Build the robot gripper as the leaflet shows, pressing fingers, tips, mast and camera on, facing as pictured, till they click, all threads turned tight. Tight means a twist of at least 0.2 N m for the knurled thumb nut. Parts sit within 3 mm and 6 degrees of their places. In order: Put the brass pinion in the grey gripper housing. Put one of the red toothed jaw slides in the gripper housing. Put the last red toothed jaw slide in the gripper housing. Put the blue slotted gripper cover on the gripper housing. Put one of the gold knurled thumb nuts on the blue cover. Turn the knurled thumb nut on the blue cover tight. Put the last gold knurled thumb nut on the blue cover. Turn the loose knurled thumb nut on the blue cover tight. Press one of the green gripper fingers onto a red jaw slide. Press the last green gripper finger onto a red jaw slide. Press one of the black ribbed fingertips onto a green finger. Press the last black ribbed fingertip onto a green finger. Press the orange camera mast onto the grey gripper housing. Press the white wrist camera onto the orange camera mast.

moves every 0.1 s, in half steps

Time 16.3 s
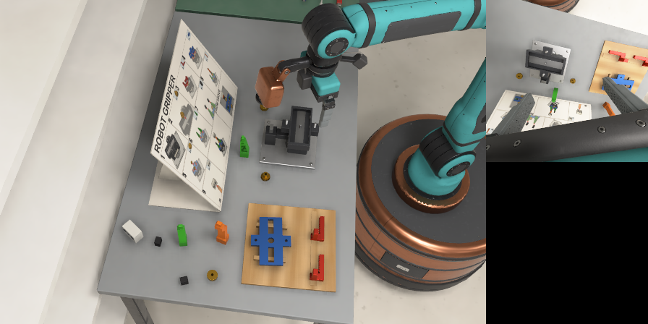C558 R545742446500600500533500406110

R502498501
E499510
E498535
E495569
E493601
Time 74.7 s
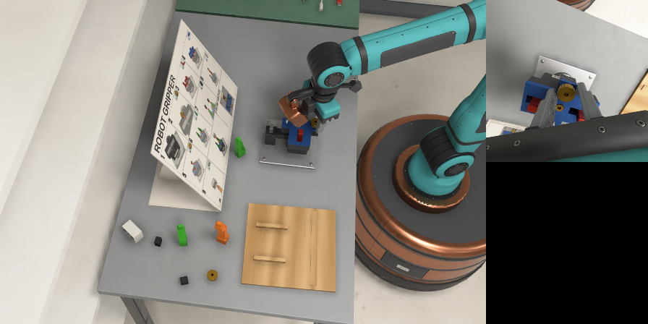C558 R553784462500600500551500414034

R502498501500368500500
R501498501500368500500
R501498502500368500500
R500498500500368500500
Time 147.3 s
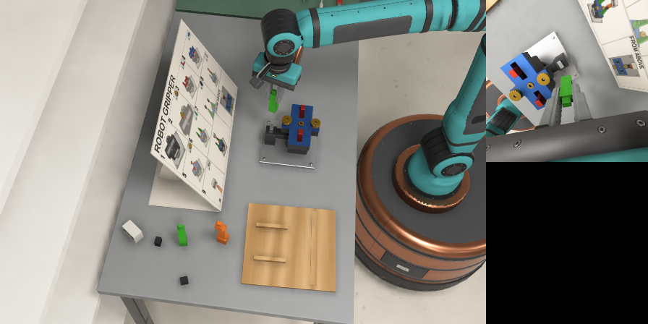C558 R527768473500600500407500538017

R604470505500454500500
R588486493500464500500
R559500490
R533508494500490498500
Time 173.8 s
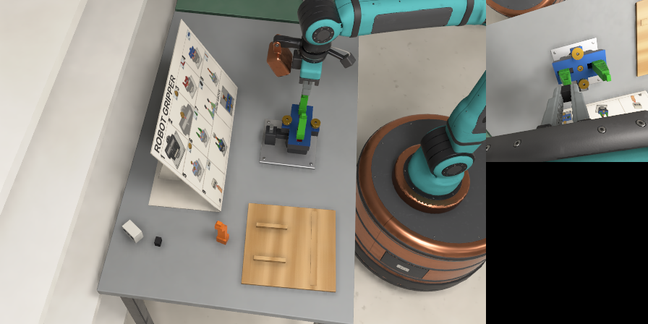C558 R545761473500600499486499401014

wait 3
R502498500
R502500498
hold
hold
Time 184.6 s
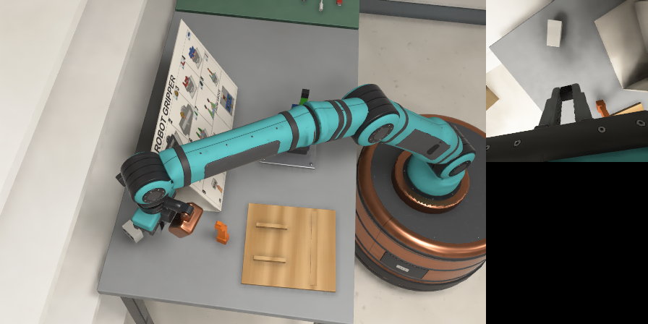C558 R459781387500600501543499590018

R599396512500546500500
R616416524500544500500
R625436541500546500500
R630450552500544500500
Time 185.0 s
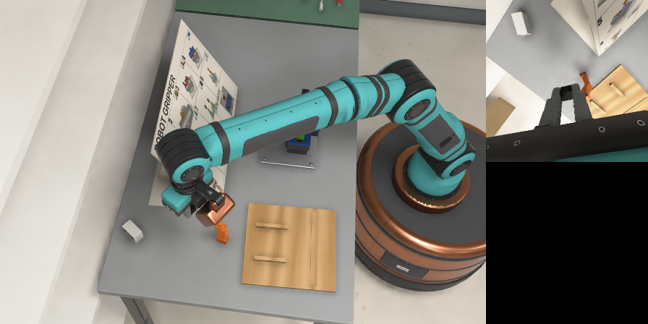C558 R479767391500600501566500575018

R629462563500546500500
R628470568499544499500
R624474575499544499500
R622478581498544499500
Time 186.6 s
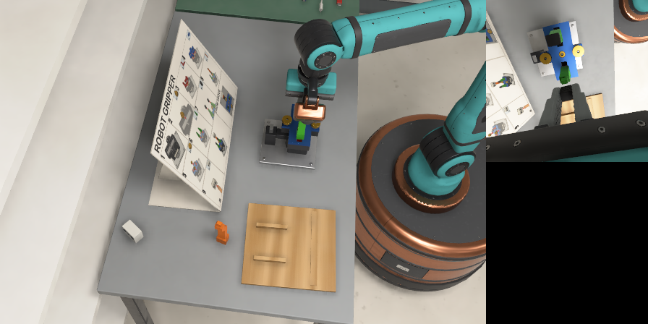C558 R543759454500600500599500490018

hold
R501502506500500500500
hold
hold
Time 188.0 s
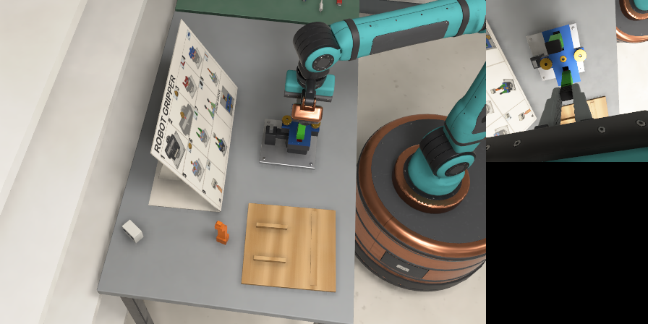C558 R543763455500600500599500487018

R502514500
R502516500
R502514500
R502516500
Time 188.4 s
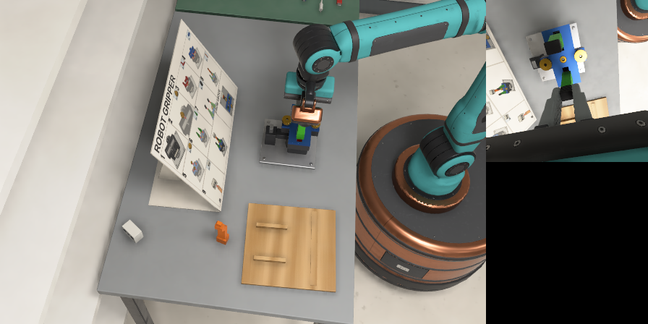C558 R543765455500600500599500487018

R502516500
R502514502
R502518500
R502498500500500500500
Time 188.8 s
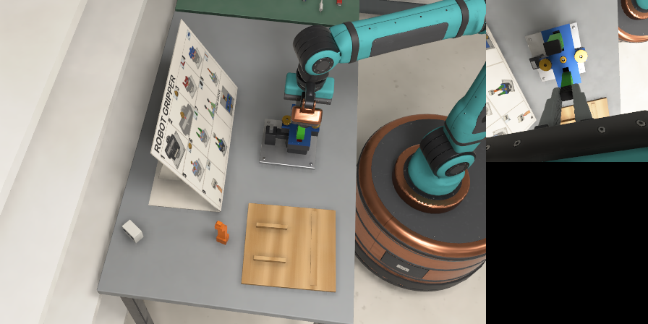C558 R543765455500600500599500487018

hold
hold
hold
hold
hold
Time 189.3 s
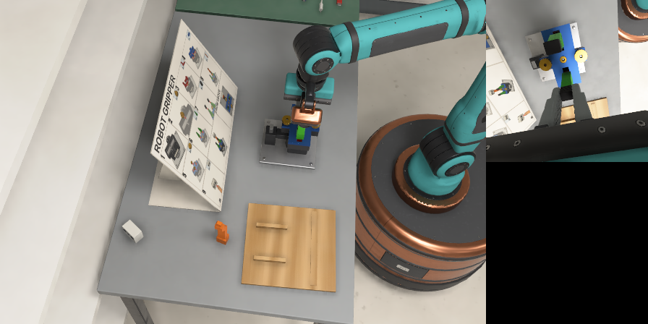C558 R543765455500600500599500487018

R502496502
R502494502
hold
R502494500
hold
hold
R502498502
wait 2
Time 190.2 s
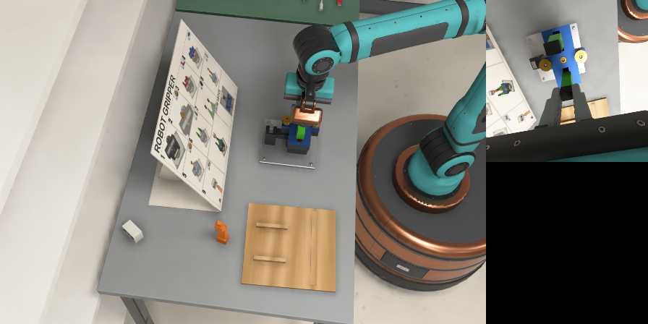C558 R543765456500600500599500487018

hold
R502498500500500500514
hold
hold
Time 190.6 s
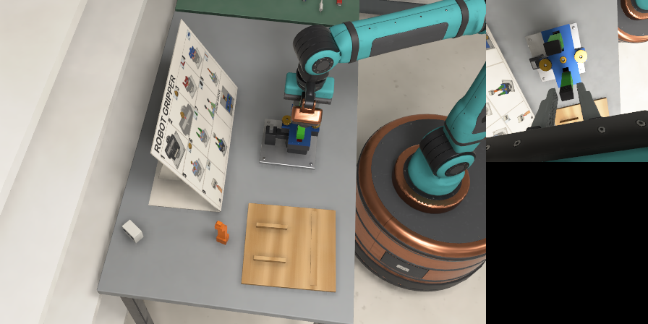C558 R543765455500600500599500487032

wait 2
R502486500
R502472500
R501460494
R498458486500500500508
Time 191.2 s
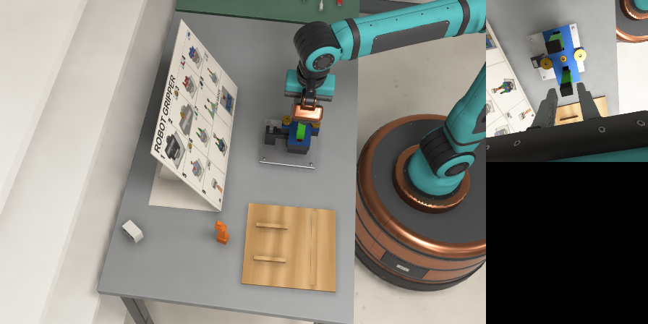C558 R543761455500600500599500487032

R489468459500504500500
R478482428500506500500
R462496398500510500500
R449506380500512500500
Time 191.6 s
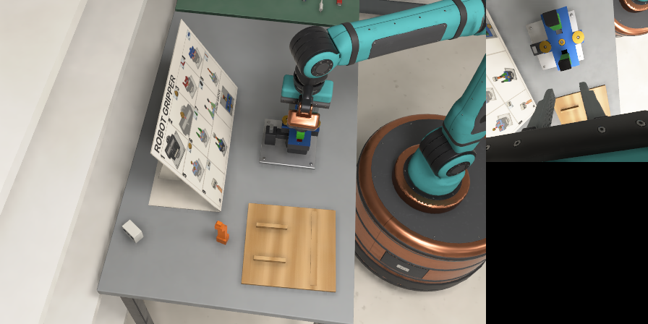C558 R539758444500600501599500484040

R437512375500514500500
R428516375498514500500
R419518380498514500500
R413520385498516500500
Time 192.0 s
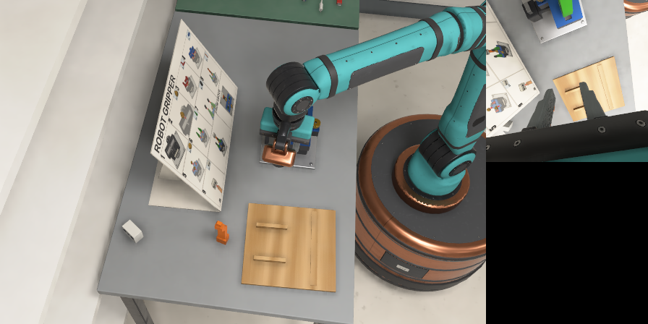C558 R527760422500600501597500475040

R409522389498516500500
R405522394498516501500
R401524403498514501500
R398526412499514503500
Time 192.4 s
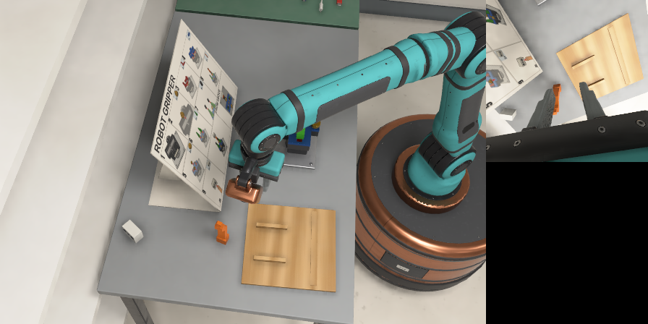C558 R510765403501600500594499466040

R408530429499512503500
R421528445
R443526467498506501500
R464522483
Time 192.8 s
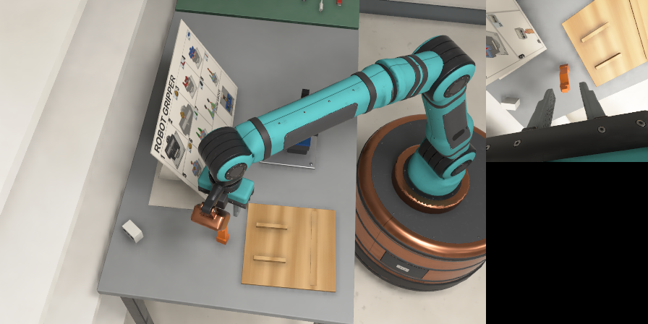C558 R495770391500600500592500460040

R484514494
R496504500
hold
hold
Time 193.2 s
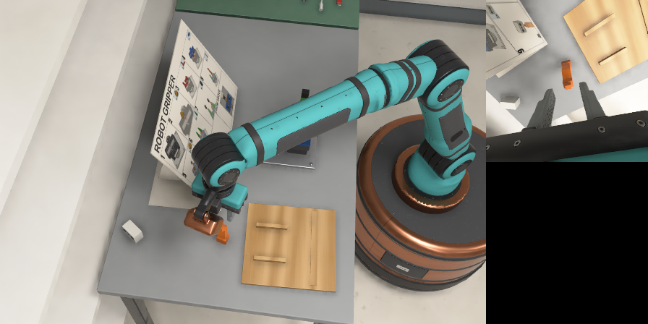C558 R493772390500600500591500460040

hold
R502512504
R503530503
R503552503
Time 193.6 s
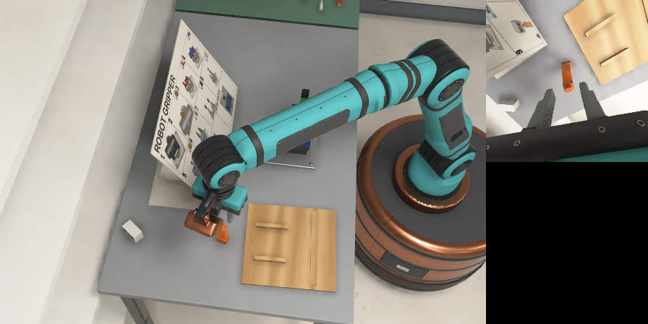C558 R493776390500600500591500460040

R501564502
R501572502
R501572502
R503564501
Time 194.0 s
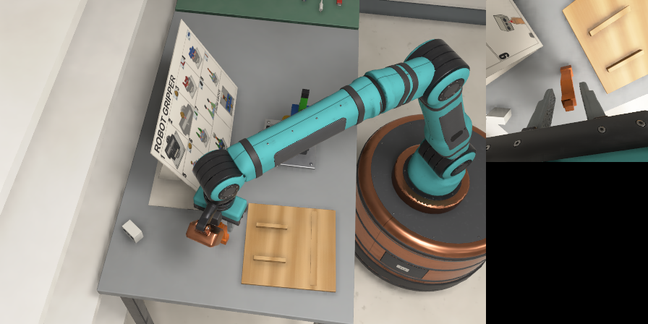C558 R493789390500600500591500460040

R503550501
R501534502
R501520502
R501508502
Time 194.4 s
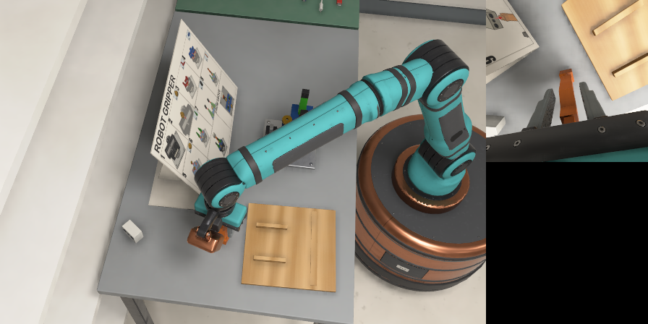C558 R493795390500600500591500460040

hold
hold
R501498502500500500460
hold
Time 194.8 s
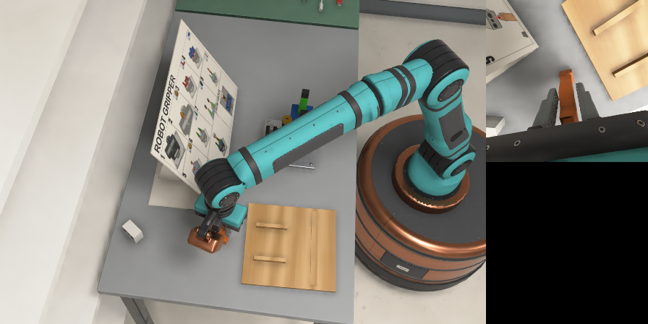C558 R493796390500600500591500460020

hold
hold
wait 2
R501482502
R502466505
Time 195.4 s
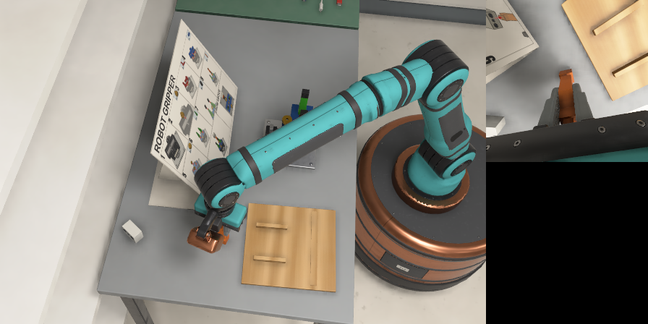C558 R492795390500600500591500460020

R511442526500510500500
R523428551500522500500
R537424586500542500500
R548432612500556500500
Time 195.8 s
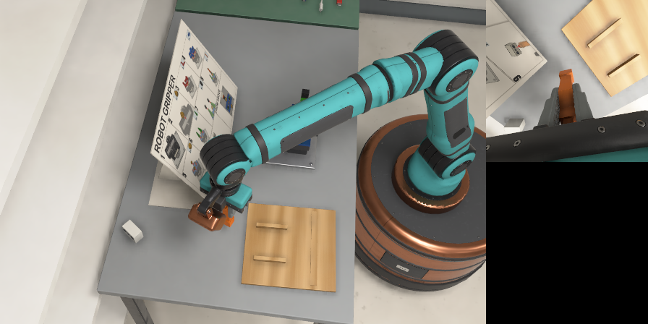C558 R497783400500600500584500445020

R554448631501566502500
R556458637501570502500
R557468640503570500500
R557472641501570499500
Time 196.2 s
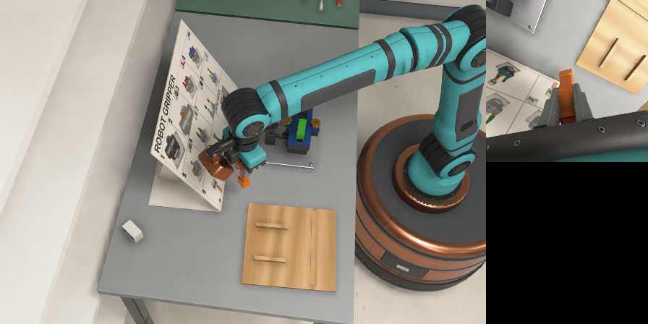C558 R506776424500600500553500415020

R558476641501570498500
R559478642502570501500
R557482639502570501500
R555486633502566501500
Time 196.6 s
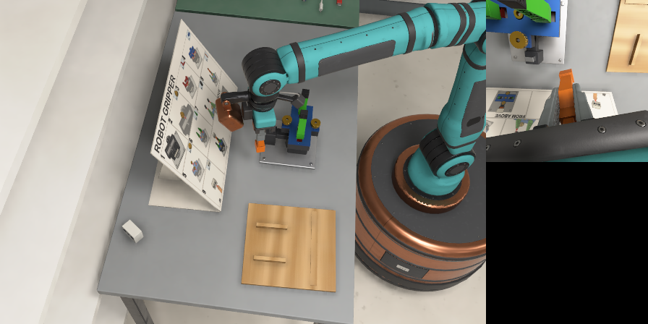C558 R516773449500600500512500401020

R548492616502554500500
R541498595502540500500
R529506566502524500500
R517510539
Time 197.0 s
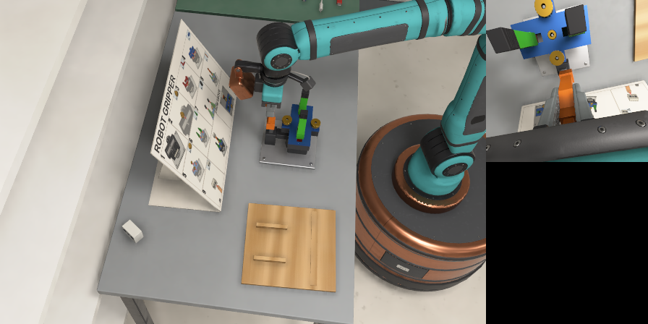C558 R523773465500600500488500401020

R508510517
hold
hold
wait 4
R502498498
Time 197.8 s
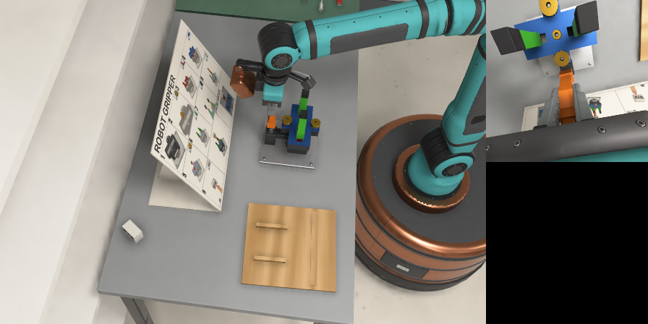C558 R524774467500600501488501401020

hold
hold
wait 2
R504502500
R504506500
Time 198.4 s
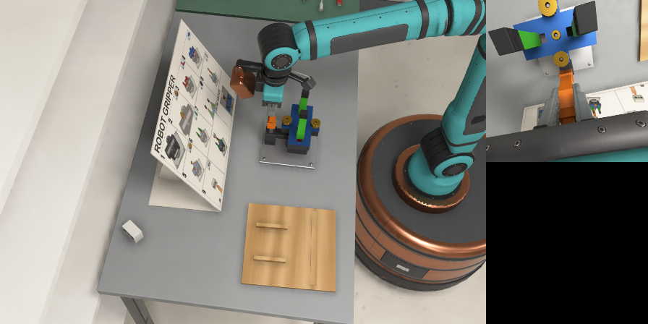C558 R524774466500600501488501401020

R504508500500502500500
R502510500
R502510500
R502512500
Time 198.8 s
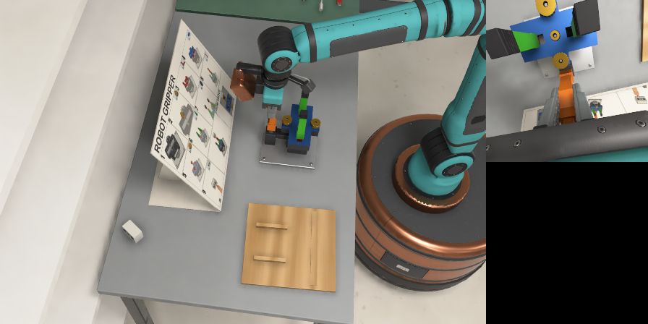C558 R524777466500600501487501401020

R502510500
R502510500
R502510502
R502510502
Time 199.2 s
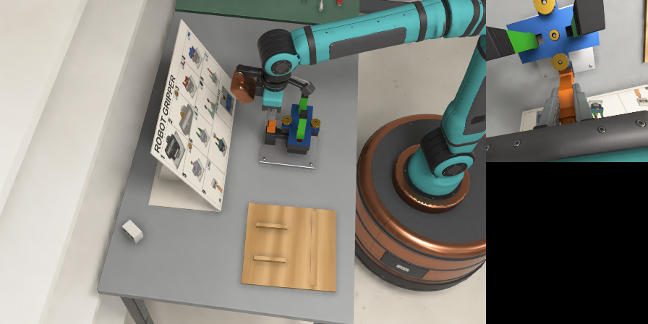C558 R524779466500600501487501401020

R502512502
R502512500
R502510500
R502510500
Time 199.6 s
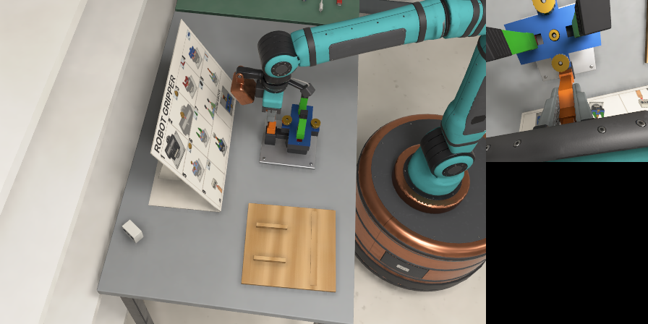C558 R524780467500600501487501401020

R502514500
R502518500
R502520500
R502496500
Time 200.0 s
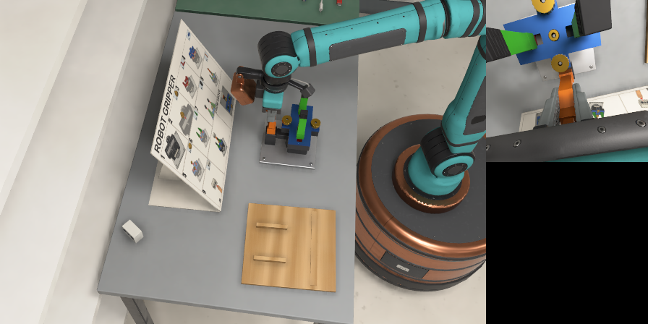C558 R524781466500600500487500401020

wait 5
R502494500
R502492500
hold
hold
R502498500
hold
hold
hold
R502498500500500500514
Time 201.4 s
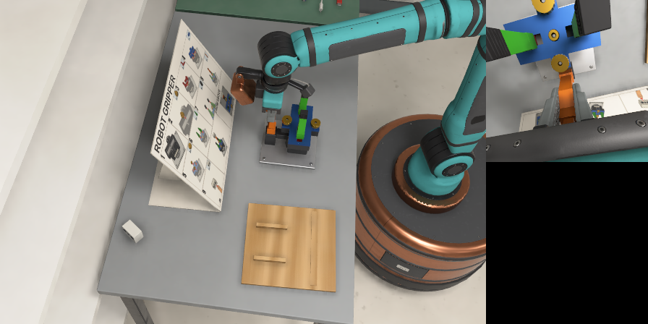C558 R524781466500600500487500401020

hold
hold
hold
R502490500
R502476500
